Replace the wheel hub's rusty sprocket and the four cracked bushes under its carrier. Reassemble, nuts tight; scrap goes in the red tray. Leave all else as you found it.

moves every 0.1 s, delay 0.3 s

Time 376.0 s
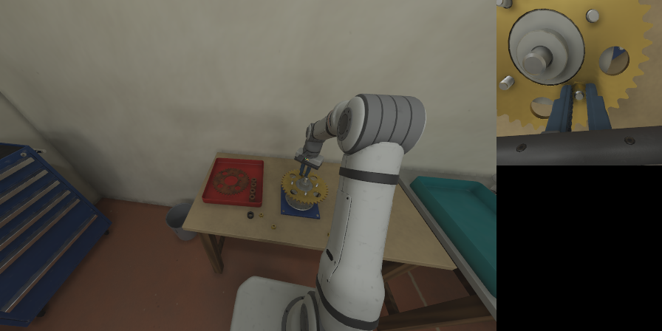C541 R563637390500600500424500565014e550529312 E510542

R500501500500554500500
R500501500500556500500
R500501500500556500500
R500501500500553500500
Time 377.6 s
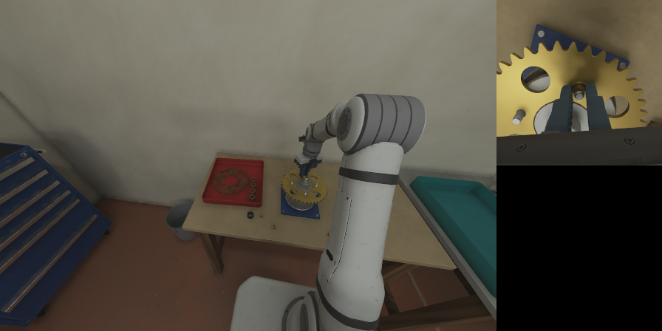C541 R563638390500600500598500521014e549529312 E510542

R500501500501556501500
R500501500501556500500
R500501500500555500500
R500501500500555500500
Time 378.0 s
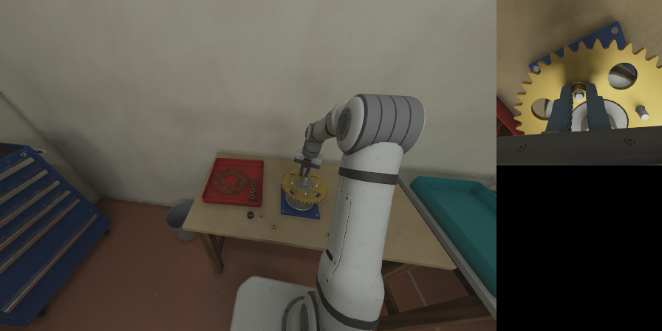C541 R563638390500600500582500442014e549529312 E510542

R500501500500556500500
R501501500500556500500
R501501500500555500500
R500501500501553500500
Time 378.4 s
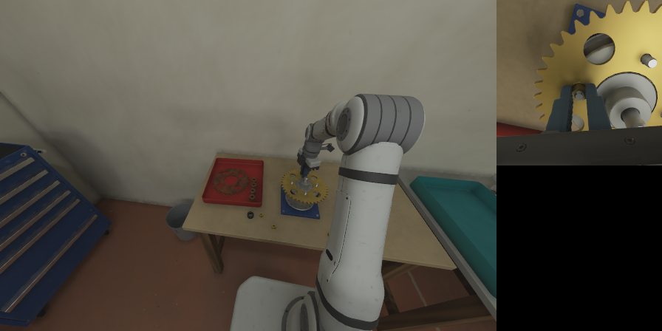C541 R563638390500600500514500401014e549529313 E510542

R500500500500484500500
hold
hold
hold
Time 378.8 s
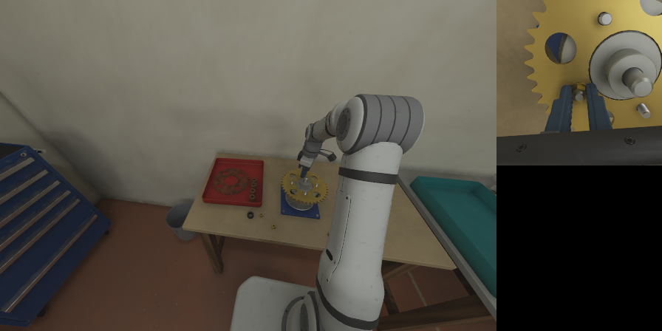C541 R563638390500600499447500415015e549529313 E510542

hold
R500500500500500500514
hold
hold
hold
